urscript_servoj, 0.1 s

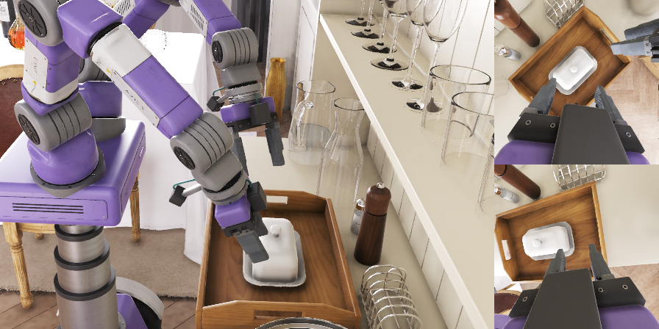R joints 43 15 6 103 10 37 -47, 438 -433 148, 43 16 -89, 0 -98 -17, 47. L joints -41 51 11 78 -28 44 9, 441 -264 205, 26 -35 -90, -81 -59 0, 76. Torso joints 249. Camera 387 -1184 698, 3 88 -47, 100 0 5
servoj([0.7463, 0.2575, 0.1036, 1.8027, 0.1797, 0.6380, -0.8122]) # right
rq_move(128) # right
servoj([-0.7151, 0.8825, 0.2003, 1.3561, -0.4835, 0.7698, 0.1621]) # left
rq_move(50) # left
set_torso([0.249])

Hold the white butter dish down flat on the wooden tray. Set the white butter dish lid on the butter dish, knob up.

halt
